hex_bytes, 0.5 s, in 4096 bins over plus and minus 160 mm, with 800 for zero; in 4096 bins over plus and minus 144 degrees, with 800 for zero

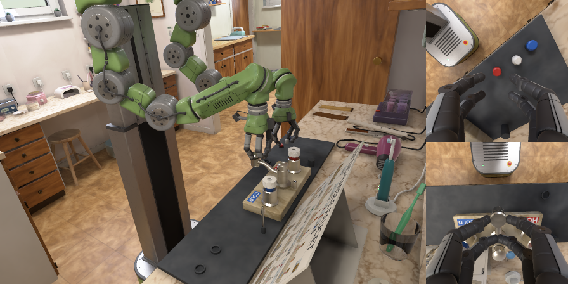R 107 455 817, 0 100 0, 57 0 82, 23, tips 19 -17 146, 18 22 146, -18 6 142, -18 -4 142. L 245 537 1074, 0 100 0, 96 0 26, 42, tips 18 29 146, 18 -29 146, -18 -29 147, -18 29 146. Base. Camera 593, -4 43 90, 99 10 0

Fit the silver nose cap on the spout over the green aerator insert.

80D7FF89B800800800EE780080080080D8058078008008008008008007FD7FD7FE800800800AB8800800800800800800800800800800800800800800800
